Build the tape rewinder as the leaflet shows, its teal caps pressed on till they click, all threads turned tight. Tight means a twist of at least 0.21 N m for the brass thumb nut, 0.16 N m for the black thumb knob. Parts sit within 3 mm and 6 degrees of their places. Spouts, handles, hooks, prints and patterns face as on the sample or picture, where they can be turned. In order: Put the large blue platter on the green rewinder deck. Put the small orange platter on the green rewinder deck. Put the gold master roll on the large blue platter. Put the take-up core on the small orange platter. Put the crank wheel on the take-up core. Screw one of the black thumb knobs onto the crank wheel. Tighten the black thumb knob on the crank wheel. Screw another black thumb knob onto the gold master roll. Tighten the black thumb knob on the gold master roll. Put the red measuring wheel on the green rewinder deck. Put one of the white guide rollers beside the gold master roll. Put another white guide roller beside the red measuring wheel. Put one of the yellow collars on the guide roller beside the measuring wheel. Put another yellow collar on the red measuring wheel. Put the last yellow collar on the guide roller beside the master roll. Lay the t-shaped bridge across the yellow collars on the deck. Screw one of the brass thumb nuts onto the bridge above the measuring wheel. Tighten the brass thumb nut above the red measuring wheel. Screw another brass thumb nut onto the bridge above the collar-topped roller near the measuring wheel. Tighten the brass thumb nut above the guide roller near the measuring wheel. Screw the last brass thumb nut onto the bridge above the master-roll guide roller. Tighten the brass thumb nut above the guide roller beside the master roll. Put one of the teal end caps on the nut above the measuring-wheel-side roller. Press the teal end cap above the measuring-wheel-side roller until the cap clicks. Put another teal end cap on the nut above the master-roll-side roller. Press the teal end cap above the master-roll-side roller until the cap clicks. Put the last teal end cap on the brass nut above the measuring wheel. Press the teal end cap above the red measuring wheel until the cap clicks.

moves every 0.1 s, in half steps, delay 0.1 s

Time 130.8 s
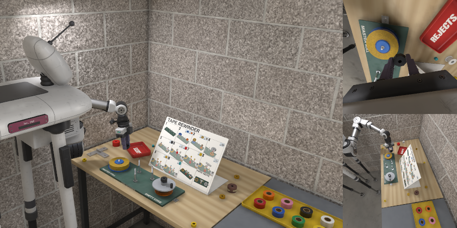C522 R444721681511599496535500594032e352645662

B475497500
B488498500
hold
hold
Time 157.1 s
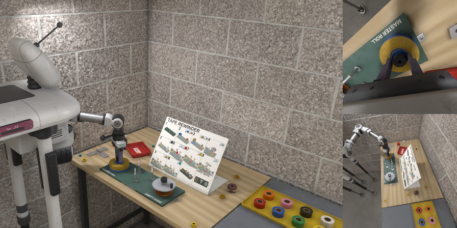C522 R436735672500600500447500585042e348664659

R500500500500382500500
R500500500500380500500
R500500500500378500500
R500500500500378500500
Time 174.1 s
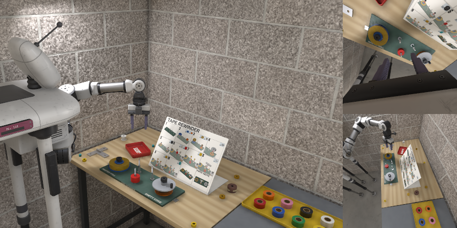C522 R465682668500599487600500505058e377638660

R508504570502464499500
R504506544502478499500
R501506520
hold
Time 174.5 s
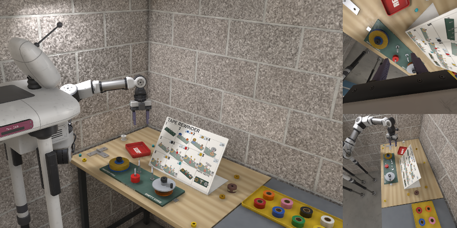C522 R466683680504599488596500528058e379637660

hold
hold
B505500500
B517500500
B533501500
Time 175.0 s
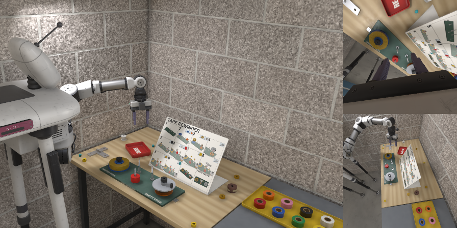C522 R466683680504599489596500528058e379637661

B547501500
R504506505 B556501500
B556501500
B547501500
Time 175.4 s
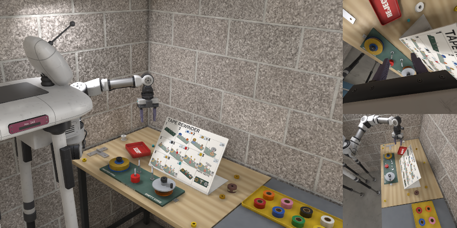C522 R479683695504599489596500528058e394637677

B532500500
B515500500
hold
hold
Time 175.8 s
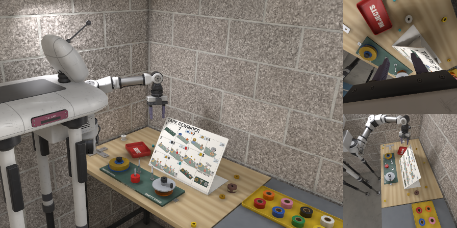C522 R488683704503599488596500528058e400637684

hold
hold
hold
hold
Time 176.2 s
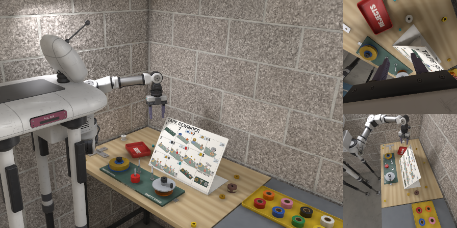C522 R487683704504599489596500528058e400637684

hold
R497498515
R493498532
R487516559
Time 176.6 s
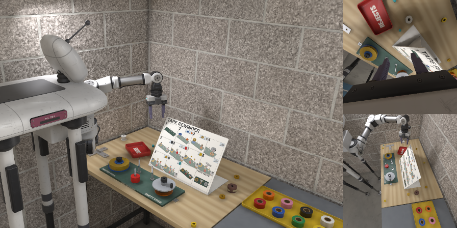C522 R486683706504599489596500528058e400638684

R486540578
R490568583
R499584572
R512598553
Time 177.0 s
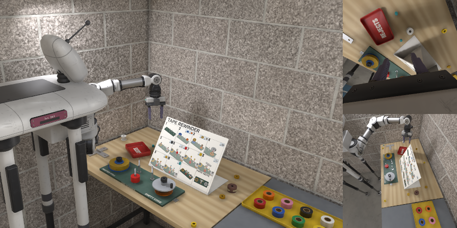C522 R485694721504599488596500528058e403645687

R521604540
R532608525
R536608517
R541608504503498500500
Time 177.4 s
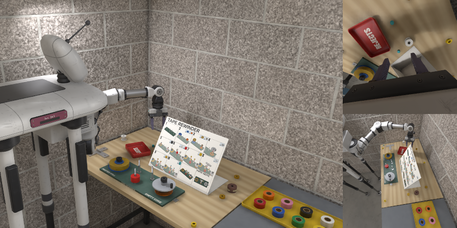C522 R489713727504599488596500528058e408654690

R543604497
R543594492
R537580491500500500500
R528556492
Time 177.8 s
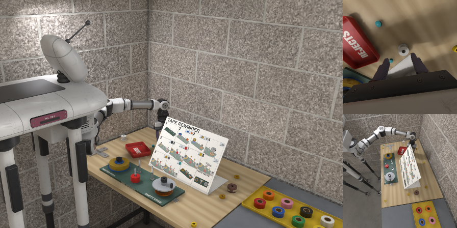C522 R498734726503599489596500529058e417666691

R516534494
R509514498
R503506500
hold
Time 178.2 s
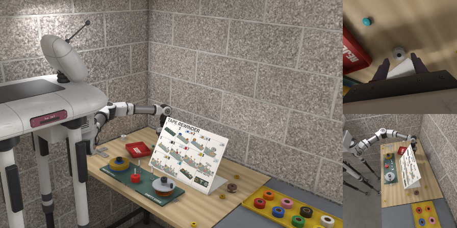C522 R501739726503599489596500529058e420669691

hold
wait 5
R500500497
hold
hold
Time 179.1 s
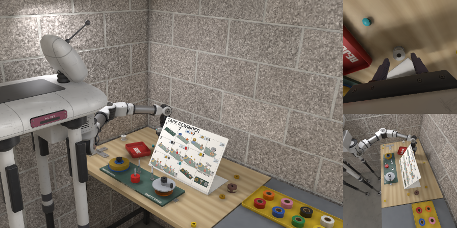C522 R501739725504599489596500529058e419669691

hold
R498512501
R496526501
R496538501
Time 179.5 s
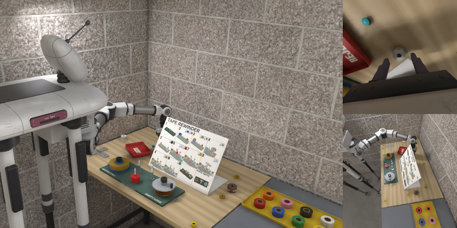C522 R501740725504599489596500529058e419669691

R497542500
R500534500
R502522499500500500460
R502512499500500500460
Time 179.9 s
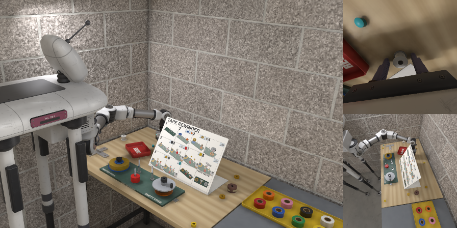C522 R500748725503599489596500529058e419673691

R500506500500500500460
R500502500500500500460
R500500500500500500460
hold
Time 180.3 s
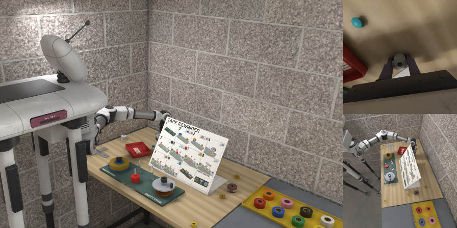C522 R500749725503599489596500529035e420674691

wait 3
R497488503
R490476504500504500500
R468460509500512500500
R444452512500520500500
